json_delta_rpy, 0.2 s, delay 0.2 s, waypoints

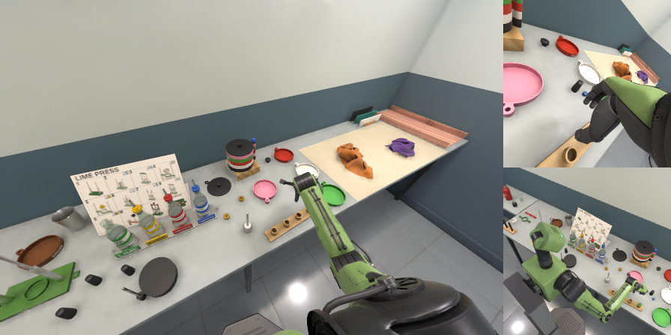R 540 -394 128, 0 0 -100, 71 -71 0, 55, tips 15 12 124, 24 82 126, 6 82 125, -10 40 66. Base. Camera 129 -25 783, 69 -22 -69, -30 -95 0

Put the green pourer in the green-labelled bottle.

{"arm": {"position": {"x": 0.4, "y": 0.8, "z": 0.1}, "rotation": {"roll": 0.1, "pitch": -0.1, "yaw": 0.7}, "thumb": {"thumb_x": 0.0, "thumb_y": 0.6, "thumb_z": 0.6}, "index": {"index_x": 0.0, "index_y": -0.3, "index_z": 0.0}, "middle": {"middle_x": 0.0, "middle_y": 0.1, "middle_z": 0.0}, "ring": {"ring_x": 0.0, "ring_y": 0.0, "ring_z": 0.1}}, "base": {"forward": 11.4, "left": -0.6, "turn_left": -6.4}}
